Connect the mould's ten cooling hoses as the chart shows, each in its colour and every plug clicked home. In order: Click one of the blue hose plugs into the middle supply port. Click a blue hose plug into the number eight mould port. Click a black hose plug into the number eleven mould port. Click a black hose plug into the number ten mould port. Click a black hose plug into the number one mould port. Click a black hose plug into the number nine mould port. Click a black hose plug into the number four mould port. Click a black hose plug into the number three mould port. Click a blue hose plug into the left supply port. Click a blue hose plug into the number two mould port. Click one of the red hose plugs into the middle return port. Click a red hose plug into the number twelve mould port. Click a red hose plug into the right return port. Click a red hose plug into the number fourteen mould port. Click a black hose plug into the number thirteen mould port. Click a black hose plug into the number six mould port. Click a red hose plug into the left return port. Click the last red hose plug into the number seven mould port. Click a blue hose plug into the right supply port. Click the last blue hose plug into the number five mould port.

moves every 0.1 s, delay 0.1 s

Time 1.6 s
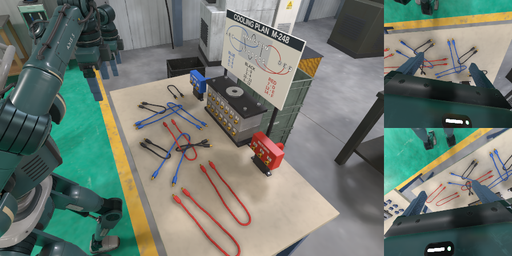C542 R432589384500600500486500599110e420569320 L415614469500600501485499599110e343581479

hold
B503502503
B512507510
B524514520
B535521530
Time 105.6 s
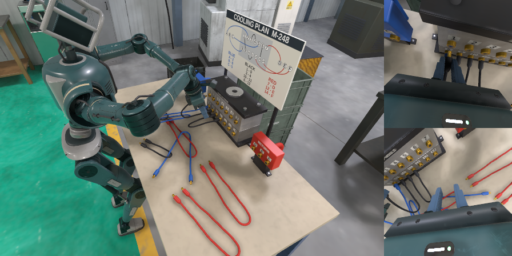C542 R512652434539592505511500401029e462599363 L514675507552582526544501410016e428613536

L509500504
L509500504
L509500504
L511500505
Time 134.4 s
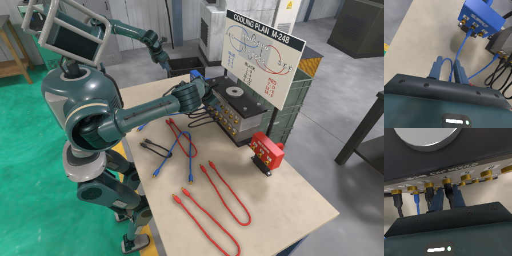C542 R533675476551582525545500411029e493603394 L459651542528592529572500431028e375594553

hold
R499498499
R497495498e498492498
R493489496 Le500504502
R487483494
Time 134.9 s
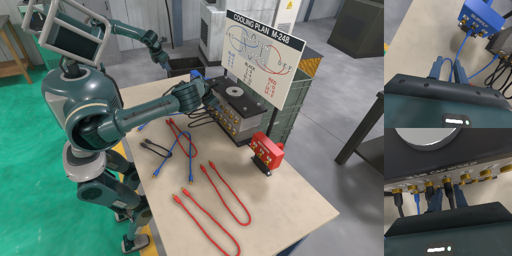C542 R532673475551582525545500411029e492600393 L459651542528592529572500431028e375594553

R480479490
R473476486
R468477483
R467481483
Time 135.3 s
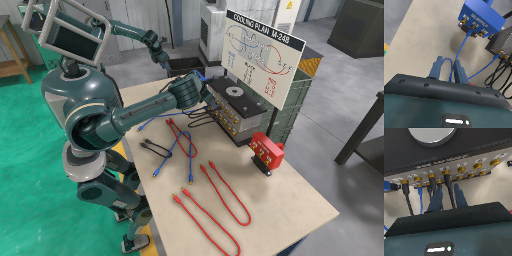C542 R524665472552582526545500411029e491594388 L459651542527592529572500431028e375595553

R471487485
R479493489
R487497493
hold
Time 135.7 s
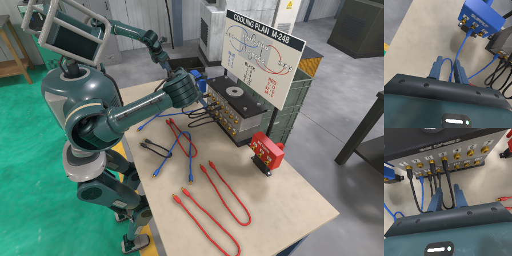C542 R511659465552582526545500411029e489588381 L459651542528592529572500431028e375595553

hold
hold
hold
hold
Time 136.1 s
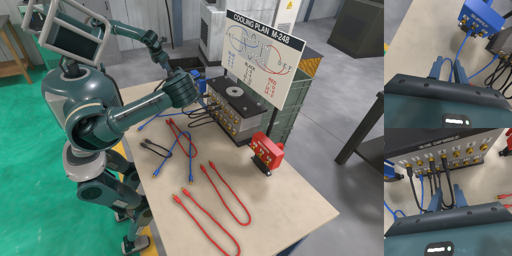C542 R511659465551582526545500411029e488588381 L459651542527592529572500431028e375595553

B500497500
B500490500
B500483500
B501476500
B501471500
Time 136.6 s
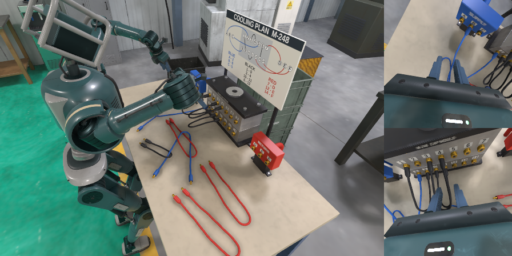C542 R513659461551582526545500411029e491588376 L461651538528592529572500431028e378595547

B501468500
B500467500
B501466500
B501468499
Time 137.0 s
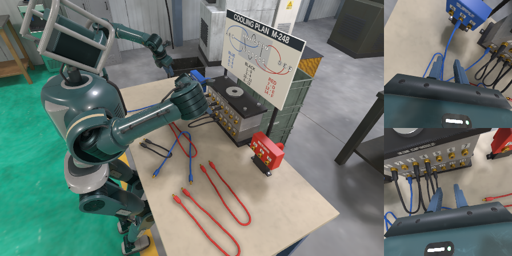C542 R518659450551582526545500411029e496588366 L467651527528592529572500431028e383595538

B501471499
B500476500
B500481500
B500488500
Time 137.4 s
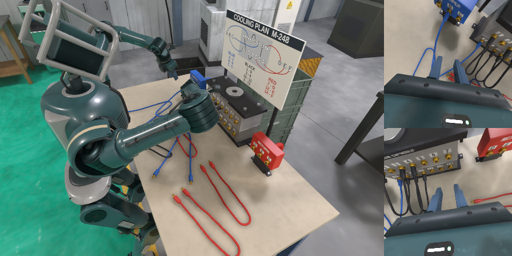C542 R524659438551582526545500411029e502588355 L473651515527592529572500431028e389595527

B500495500
hold
hold
hold
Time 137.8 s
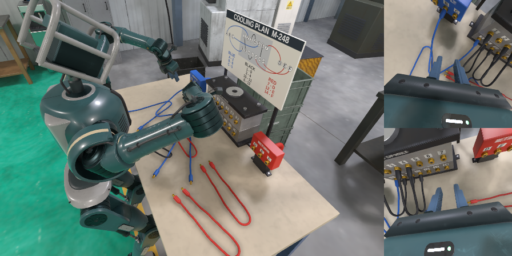C542 R525659435551582526545500411029e503588352 L474651513528592529572500431028e390595524

hold
R502500495500501501500 L501502496500504500500
R503499488499503501500 L501504491500508500500
R507499476499504502500 L502507482501515499500
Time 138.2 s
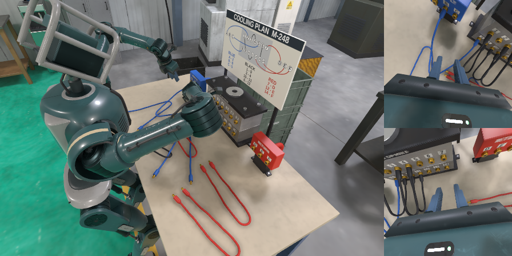C542 R526659435551582525544500410029e503588351 L474652512528592528571500429028e390595524

R511498466499506503500 L504510472501522499503
R514498456498507504500 L506514462500528499500
R516498450498508505500e495501459 L507517455500531499500e509502500
R516498448498508505500e492503456 L508519450500531499500e516499498
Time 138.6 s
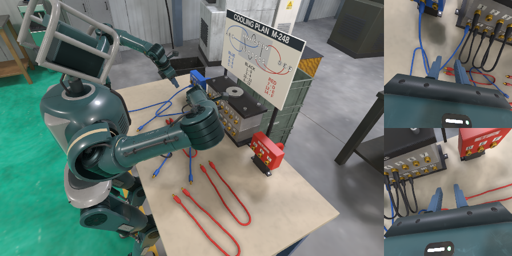C542 R530658418549585519536500407029e502589335 L476657498538591517541500409031e392597525

R516498447499507504500e490506455 L509518445500531499500e523499497
R516498448499507504500 L509516444500530499500e527499496
R516498449498507504500e490517458 L510513444499529498500e531498493
R515498450498507504500e490523460 L510510443499529498500e534497490
